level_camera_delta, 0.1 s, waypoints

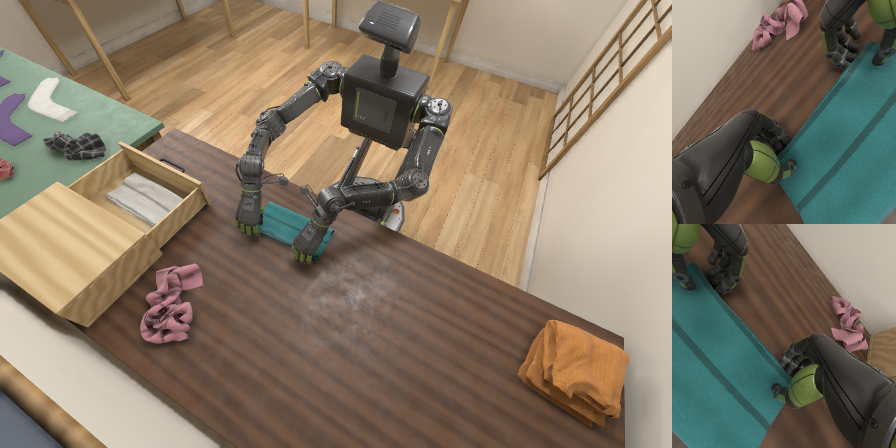R -223 869 566, 1 100 8, -16 8 -98, 24, tips 15 28 124, 21 69 126, 4 65 126, -13 67 121, -27 66 109. L -54 869 479, 6 100 5, 71 -8 70, 24, tips 15 -28 124, 21 -68 126, 4 -66 125, -12 -64 122, -27 -67 109. Base. Camera 886, 4 83 56, 100 -5 0

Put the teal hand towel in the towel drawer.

R501502505500501500486t500506500i500490500m500491500r500494500l500492500 L505501504500501499487t499494500i500509500m500507500r500508500l500508500 B501500500
